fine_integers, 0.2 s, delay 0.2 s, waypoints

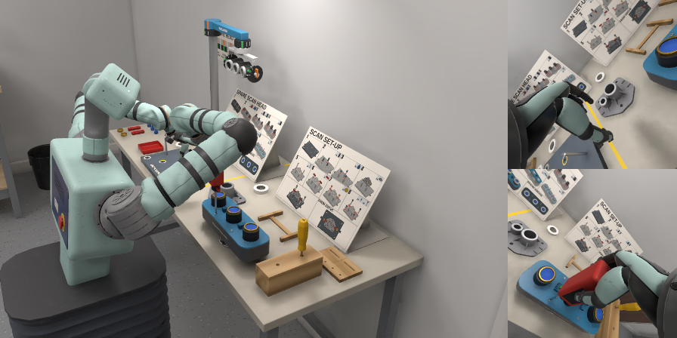R 424 57 1061, -2 -2 -100, 100 -8 -2, 35, tips 15 14 104, 21 61 105, 3 62 105. L 441 300 970, 0 1 -100, -100 9 0, 40, tips 13 -3 105, 13 -75 105, 6 -37 62. Base. Camera -151 -1180 1746, 44 77 -46, 87 -49 1
42371,5740,106128,23062,21302,-383,3513,1518,1409,10442,2064,6139,10542,339,6224,10498,44144,30027,96950,-21233,23146,104,4035,1294,-296,10497,1282,-7516,10546,572,-3667,6238,0,0,0

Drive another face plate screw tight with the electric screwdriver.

42313,5880,105678,23007,21327,-400,2125,2086,6118,8049,1642,3108,9325,348,4437,9840,44189,30094,96915,-21256,23152,111,3973,1264,-387,10485,1266,-7479,10528,573,-3668,6249,-22,-37,-1
